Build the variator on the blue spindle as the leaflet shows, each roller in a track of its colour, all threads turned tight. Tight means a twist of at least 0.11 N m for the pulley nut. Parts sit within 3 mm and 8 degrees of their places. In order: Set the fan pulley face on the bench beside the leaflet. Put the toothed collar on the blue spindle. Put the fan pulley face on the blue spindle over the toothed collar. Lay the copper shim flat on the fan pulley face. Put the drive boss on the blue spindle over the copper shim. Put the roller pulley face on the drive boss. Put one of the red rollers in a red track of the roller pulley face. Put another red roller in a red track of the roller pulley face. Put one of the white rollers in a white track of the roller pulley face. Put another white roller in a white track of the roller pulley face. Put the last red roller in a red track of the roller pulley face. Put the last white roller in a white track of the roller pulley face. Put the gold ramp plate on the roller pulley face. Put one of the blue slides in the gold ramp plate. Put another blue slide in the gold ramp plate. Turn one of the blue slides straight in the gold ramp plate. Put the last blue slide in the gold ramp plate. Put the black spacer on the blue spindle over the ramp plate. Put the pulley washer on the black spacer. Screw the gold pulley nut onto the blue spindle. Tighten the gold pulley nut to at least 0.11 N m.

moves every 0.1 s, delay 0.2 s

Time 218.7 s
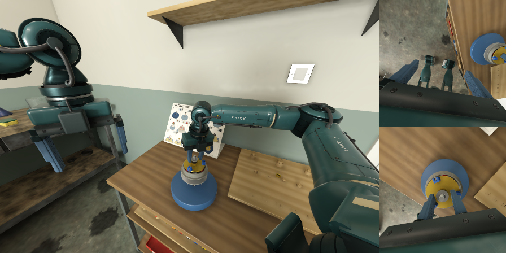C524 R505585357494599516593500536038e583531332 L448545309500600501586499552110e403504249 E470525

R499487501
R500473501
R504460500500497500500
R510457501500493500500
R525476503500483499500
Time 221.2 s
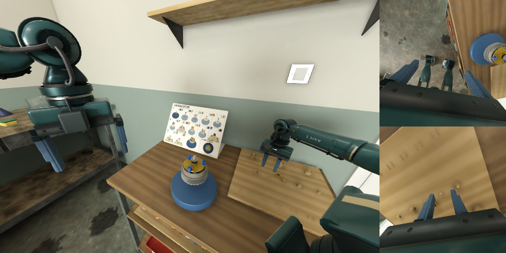C524 R597608370498600498424500565038e618548298 L448545309500600501586499552110e403504249 E470525

R521514503502486498500
R509508502501493499500
R503503501
hold
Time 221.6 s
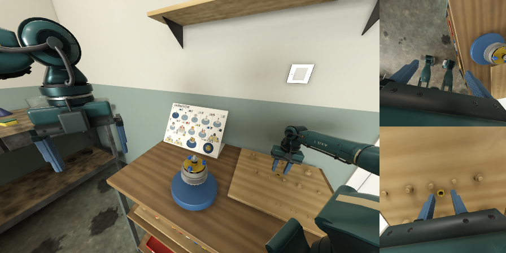C524 R611616372500600500408500538038e618548298 L448545309500600501586499552110e403504249 E470525

hold
R500506500500499500490
R501513500500498500500
R501515501
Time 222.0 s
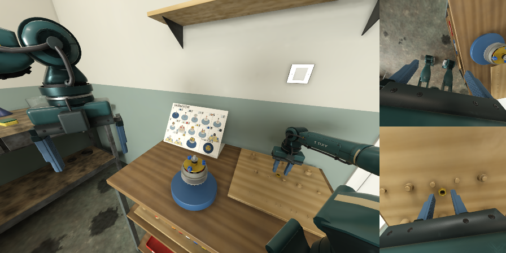C524 R612617373500600500407500536032e618548298 L448545309500600501586499552110e403504249 E470525

R500512501
R500507500
hold
hold
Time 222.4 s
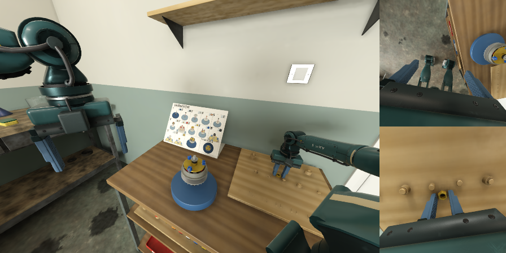C524 R612622373500600500406500534028e617548300 L448545309500600501586499552110e403504249 E470525

hold
hold
R500500500500500500481
hold
hold
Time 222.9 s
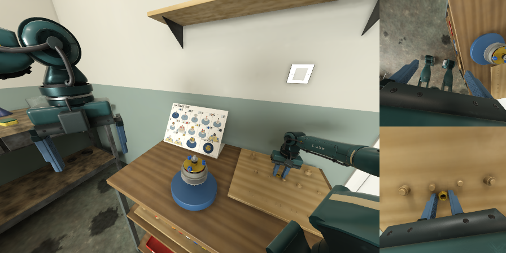C524 R612622373500600500406500534028e617548300 L448545309500600501586499552110e403504249 E470525

hold
R496494500500499500500
R490483499500497500500
R477476498500494500500
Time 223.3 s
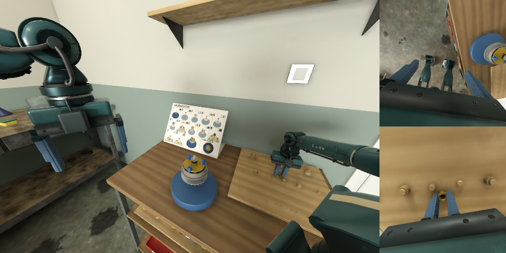C524 R612622373500600500406500534018e617548300 L448545309500600501586499552110e403504249 E470525

R461475497499489500500
R450478496499486500500
R446478495500485500500
R445478495500485500500
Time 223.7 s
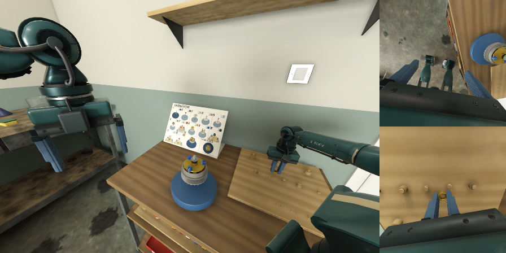C524 R603614372500600500403500526018e618548299 L448545309500600501586499552110e403504249 E470525

R445478495499484500500
R446479495499485501500
R447479495500485501500
R446478495500485501500
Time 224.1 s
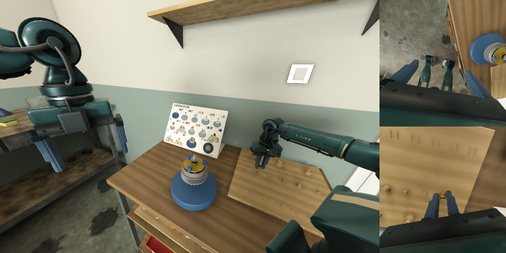C524 R581605370501600500400501505018e616546303 L448545309500600501586499552110e403504249 E470525

R446478496500485500500
R446478496500485500500e479486527 Le500500500
R447478495500485500500
R447477496500485500500
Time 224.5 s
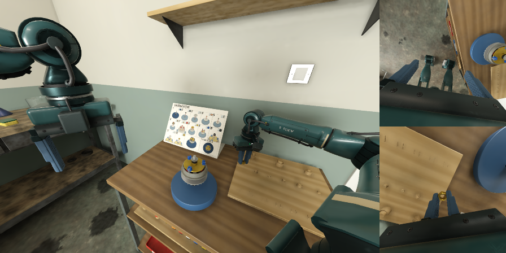C524 R556595367500600500402500480018e607542314 L448545309500600501586499552110e403504249 E470525

R447479495499485500500
R446479496500485500500
R447478496500485500500
R447478496500485500500
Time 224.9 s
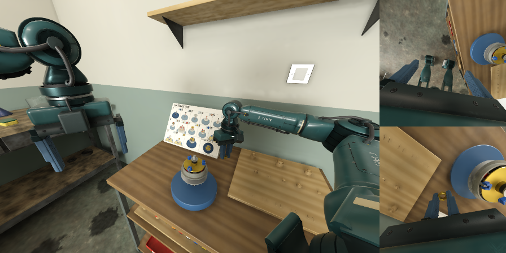C524 R536587365501600500407501462018e598537322 L448545309500600501586499552110e403504249 E470525

R448479496500485501500e461482519
R455483496500487501500
R467490498501491500500
R480497499500494500500
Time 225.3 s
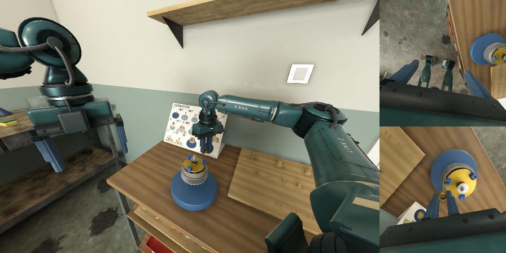C524 R514578363501600499418500443018e582530332 L448545309500600501586499552110e403504249 E470525

hold
R499500500
hold
hold
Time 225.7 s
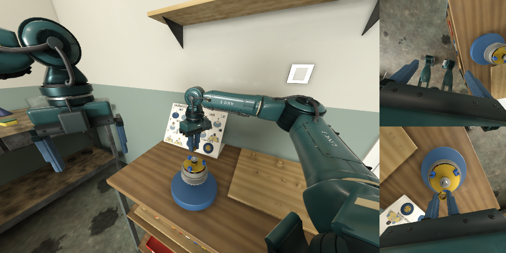C524 R504576362501600499424500435018e574528334 L448545309500600501586499552110e403504249 E470525

hold
R501502494
R502503488501501501500
R502504486
R502503488
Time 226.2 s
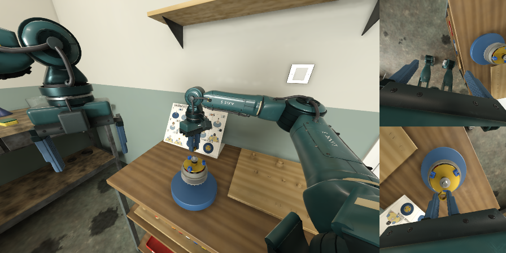C524 R505576360501600500424500435018e576528334 L448545309500600501586499552110e403504249 E470525

R501505493
R500506497
R500508500
R500509500
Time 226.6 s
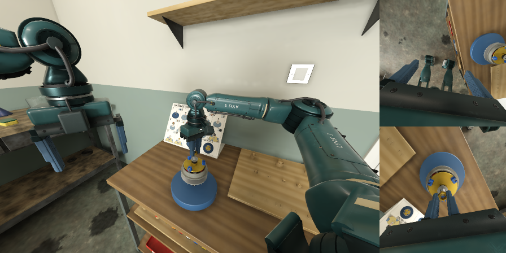C524 R505578356500600501423500436018e578529333 L448545309500600501586499552110e403504249 E470525

R500509500
R500508500
R500505500
hold
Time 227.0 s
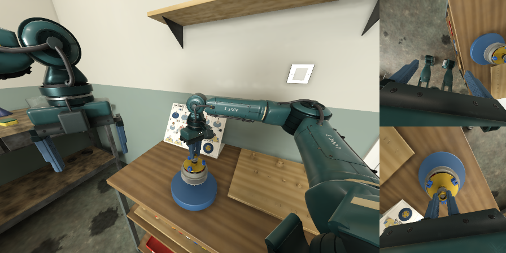C524 R505581356500600501423500436018e578530334 L448545309500600501586499552110e403504249 E470525

hold
R501501500499524500500
R501501500499548500500e500496499
R501501500499560499500
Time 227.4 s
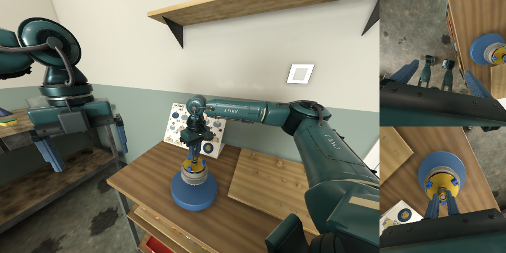C524 R505582356500600500423500436018e578531334 L448545309500600501586499552110e403504249 E470525

R501501499498561499500
R501501499498562500500
R501501499498562500500e500495499
R501501499498561500500
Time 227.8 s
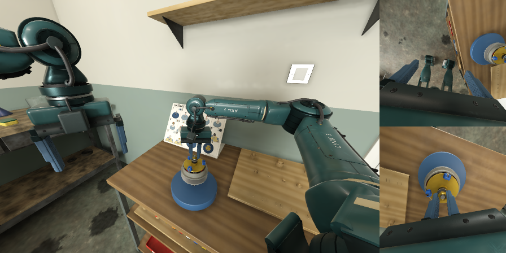C524 R505582356500600501401500517018e578529333 L448545309500600501586499552110e403504249 E470525

R501501499498561500500
R501501499498561500500
R501501499498562500500e499495499
R501501499498562499500
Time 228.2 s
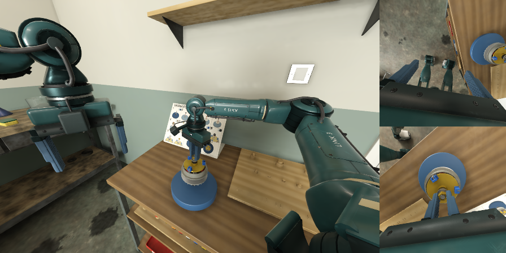C524 R505582356500600501440499580018e578528333 L448545309500600501586499552110e403504249 E470525

R501501499498561499500
R501501499497561499500
R501501499497561500500e499495499
R501501499498562500500
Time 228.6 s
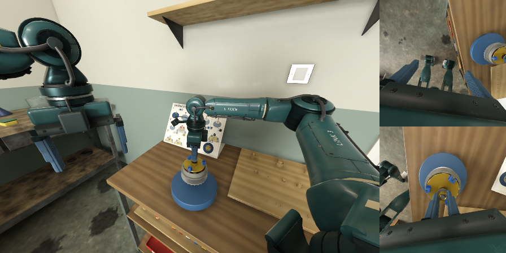C524 R505582356500600501523499597018e578526333 L448545309500600501586499552110e403504249 E470525

R500501499498562500500
R500501499498561500500
R500501499497561500500e499495499
R500501499497561500500
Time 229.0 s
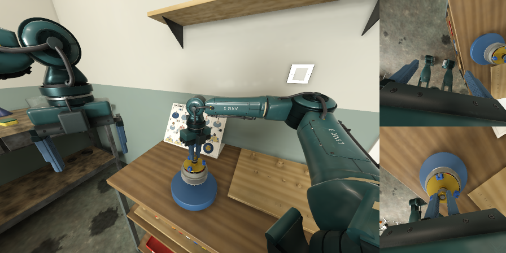C524 R505582356500600501590499544018e577525333 L448545309500600501586499552110e403504249 E470525

R500501499498561500500
R500501499498561500500
R500501499498562500500e499493498
R500501499498562500500
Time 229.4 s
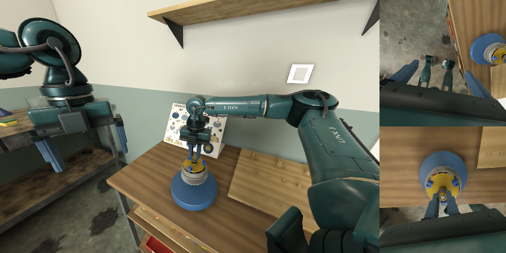C524 R505583356500600500587500451018e577523332 L448545309500600501586499552110e403504249 E470525

R500501499498557500500
R500501499498537500500
hold
hold
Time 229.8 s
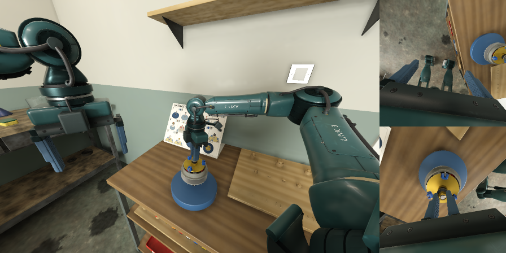C524 R505583356499600501530501405018e577521331 L448545309500600501586499552110e403504249 E470525

R500501499499500500500
hold
hold
R500500500500500500500
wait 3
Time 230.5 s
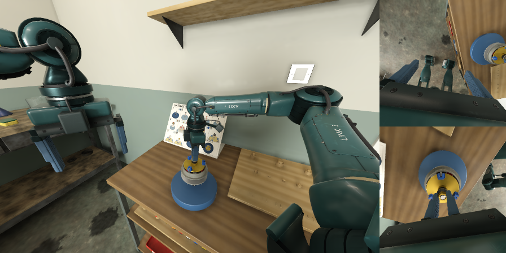C524 R505583356499600501517501401018e577520331 L448545309500600501586499552110e403504249 E470525

R500500500500500500510
R500500500500500500509
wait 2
R500500500500498500500
R500500500500480500500
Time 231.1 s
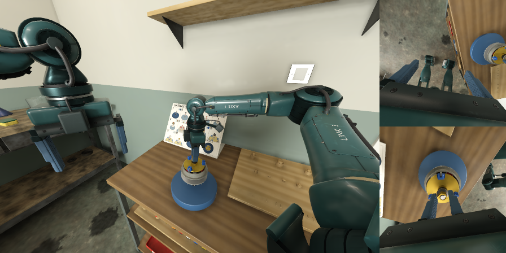C524 R505583356499600501517501401027e577520331 L448545309500600501586499552110e403504249 E470525

R500500500500457500500
R501501500501443500500
R500501499501439500500e501504501
R500500499501438500500
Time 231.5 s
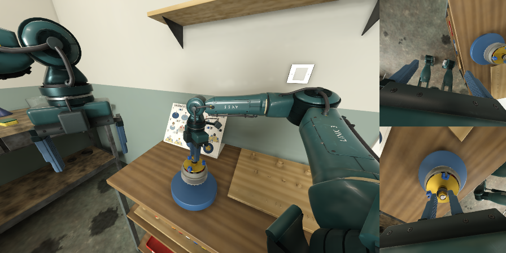C524 R505583356500600500553500415027e577522332 L448545309500600501586499552110e403504249 E470525

R500500500501438500500
R500500501501439501500
R500500500501439501500e500503501
R500500500501439501500
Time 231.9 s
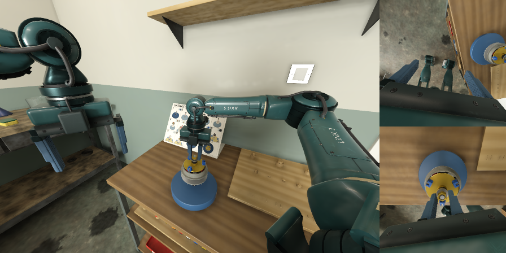C524 R505583356500600499599500487027e577524332 L448545309500600501586499552110e403504249 E470525

R500500500502438501500
R500500500502438501500e499503501
R500500500501439500500
R500500500501439500500
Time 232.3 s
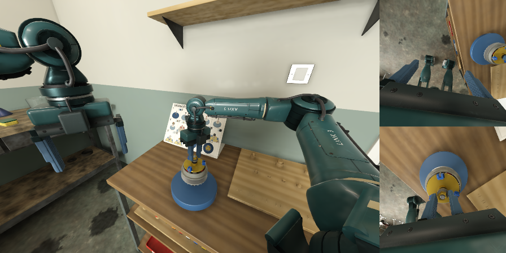C524 R505583356500600500574500567027e578526333 L448545309500600501586499552110e403504249 E470525

R500500500501439501500
R501500500501439501500e501502500
R500500500502439501500
R500500500502438500500
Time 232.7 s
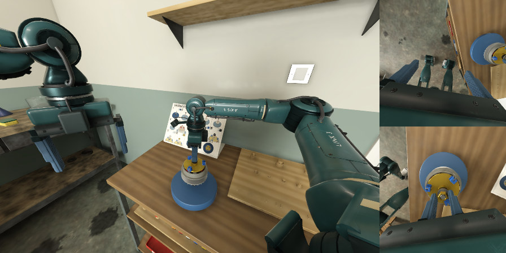C524 R505583356500600500496500600027e577528333 L448545309500600501586499552110e403504249 E470525

R500500500501439500500
R500500500501439500500e501502500
R500500500501439500500
R500500500501438500500
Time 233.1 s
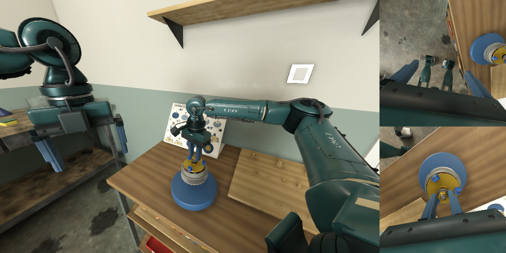C524 R505583356500600500421500562027e578529333 L448545309500600501586499552110e403504249 E470525

R500500500501438500500e499502501
R500500500501439501500
R500500500501441501500
R500501500501458500500
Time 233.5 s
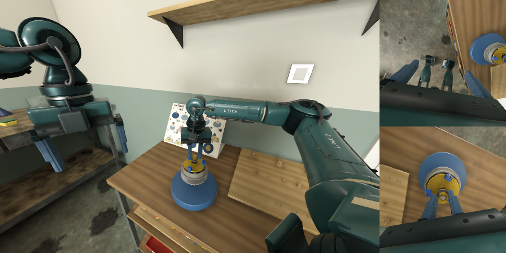C524 R505583356500600501405500468027e578530334 L448545309500600501586499552110e403504249 E470525

R500500500500481500500
hold
hold
R500500500500501500480
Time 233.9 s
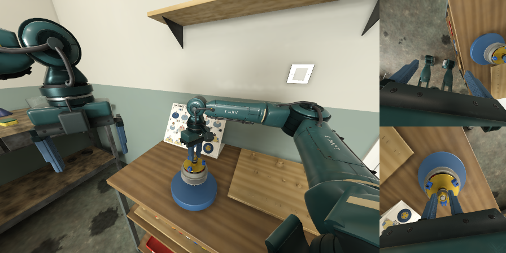C524 R505583356500600500424500435027e578531334 L448545309500600501586499552110e403504249 E470525

R500500501500505499500
R499500501500525499500e498495500
R499500502499546499500
R499500502499559500500
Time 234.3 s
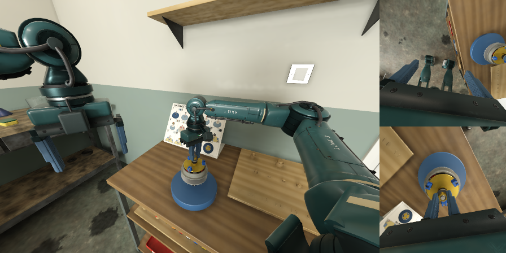C524 R505583356500600500420500440019e578531334 L448545309500600501586499552110e403504249 E470525

R499500502499559500500
R499500502499546500500e500496499
R500500502500531500500
R500500502500523500500
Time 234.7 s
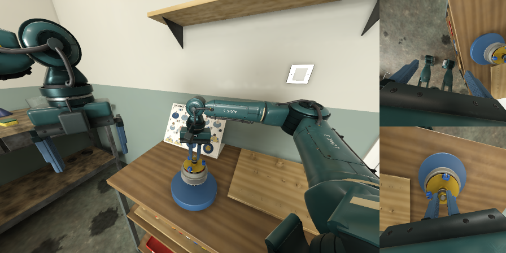C524 R505583356500600500402500519018e577530334 L448545309500600501586499552110e403504249 E470525

R500500502500521500500
R500500502500521500500
R500500502500524500500
R500500502499537500500
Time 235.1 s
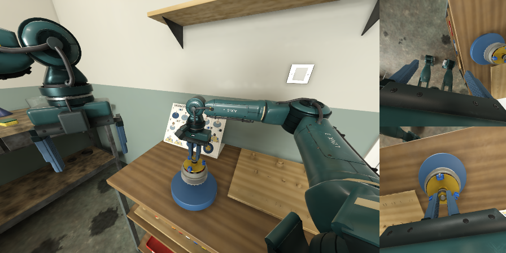C524 R505583356500600500410500544018e577529334 L448545309500600501586499552110e403504249 E470525

R500500502499552500500e499495499
R500500501499560499500
R500500501499562499500
R500500501498562499500
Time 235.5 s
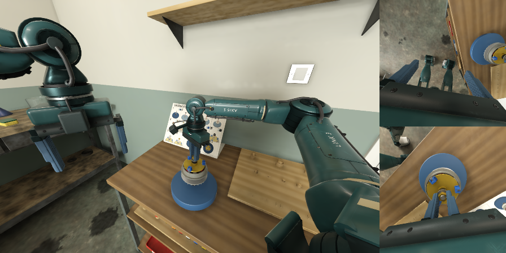C524 R505583356500600500449500586018e577528334 L448545309500600501586499552110e403504249 E470525

R500500501498559500500e500495499
R500500501499546500500
R500500500499531500500
R500500500499522500500
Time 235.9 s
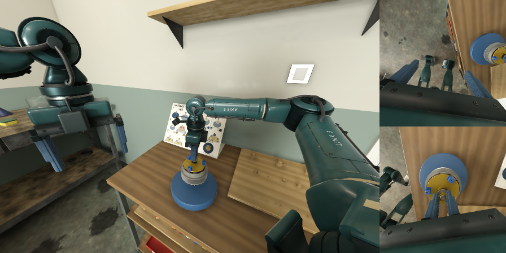C524 R505583357500600501536500593018e577526333 L448545309500600501586499552110e403504249 E470525

R500500500499520500500
R500500500498520500500
R500500500498523500500
R500500500498536500500
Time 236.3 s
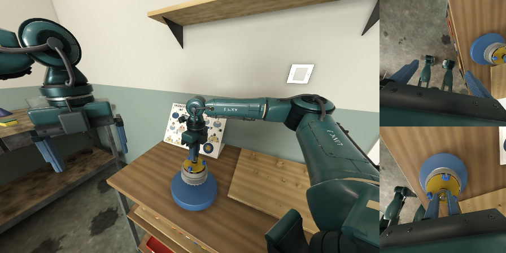C524 R505583357500600501560499580018e577526333 L448545309500600501586499552110e403504249 E470525

R500500500498551500500e501495498
R500500500498559500500
R500500499498559500500
R499500499499545500500
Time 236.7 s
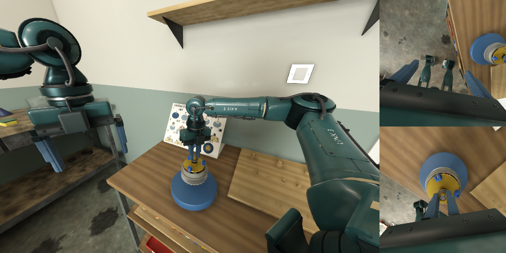C524 R505583357500600500594500534018e577525333 L448545309500600501586499552110e403504249 E470525

R499500499499530500500
R499500499499522500500
R499500499499521501500e499496499
R499500499499520501500
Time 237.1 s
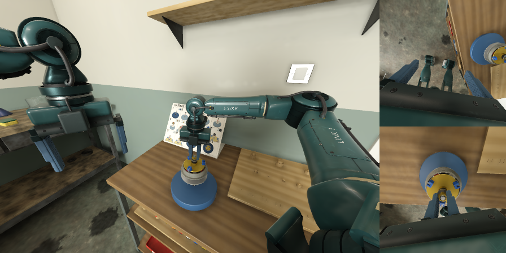C524 R505583357500600501596500473018e577524332 L448545309500600501586499552110e403504249 E470525

R499500499499522500500
R499500500498536500500
R499500500498551501500
R498500500499559500500e499494499
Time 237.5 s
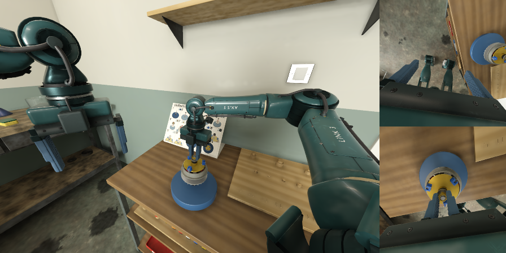C524 R505583357500600501585500447018e577522332 L448545309500600501586499552110e403504249 E470525

R498500500499557500500
R498500500499537501500
R498500500499515501500
hold
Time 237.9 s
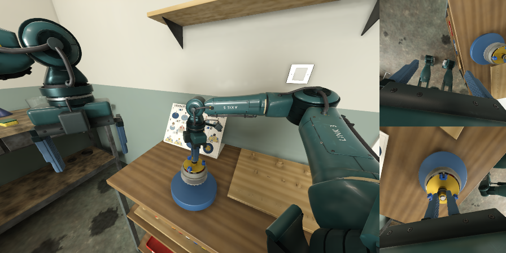C524 R505583357500600501522501403018e576521332 L448545309500600501586499552110e403504249 E470525

hold
R500500500500500500500
hold
hold
hold
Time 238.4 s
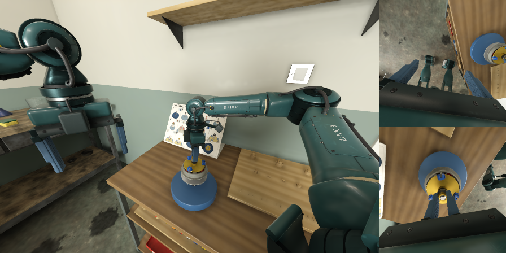C524 R505583356500600501516501401018e577521331 L448546309500600501586499552110e403504249 E470525

R499500500500500500510
R499500500500500500509
hold
hold
R501500500500498500500
